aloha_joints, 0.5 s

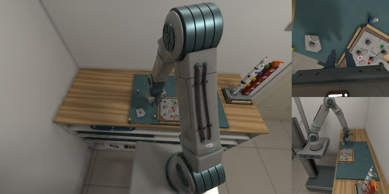R joints -25 30 -3 128 4 22 -15, 417 146 78, -1 0 -100, 56 -83 0, 24. Torso joints 536. Base. Camera -4 157 757, 57 6 -82, 10 -99 0
[-0.432, 0.532, -0.049, 2.241, 0.069, 0.377, -0.265, 0.22, 0.536, 0.000, 0.000, 0.000]

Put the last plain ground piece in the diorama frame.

[-0.741, 0.546, -0.144, 2.212, 0.212, 0.397, 0.066, 0.22, 0.535, 0.000, 0.000, 0.000]
